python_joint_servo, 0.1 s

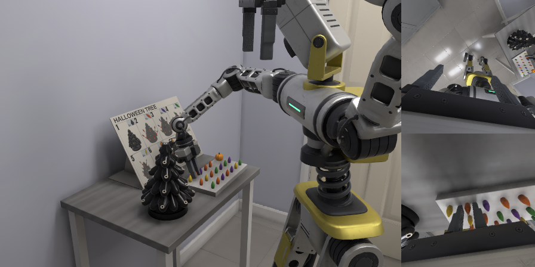R joints 85 74 -121 89 -75 69 -139, 319 -423 38, -29 19 -94, -56 -83 0, 22. L joints -8 146 56 89 -28 113 -133, 280 195 591, 0 0 -100, 0 -100 0, 110. Torso joints 464. Base. Camera 480 864 669, -13 -93 -34, -99 14 0
right.servo_j([1.488, 1.295, -2.104, 1.547, -1.301, 1.211, -2.424])
right.gripper.move(0.022)
left.servo_j([-0.144, 2.542, 0.973, 1.550, -0.491, 1.979, -2.322])
left.gripper.move(0.110)
torso.move(0.464)
base.move(0.000, 0.000, 0.000)

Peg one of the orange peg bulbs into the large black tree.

right.servo_j([1.487, 1.294, -2.104, 1.545, -1.300, 1.211, -2.425])
right.gripper.move(0.000)
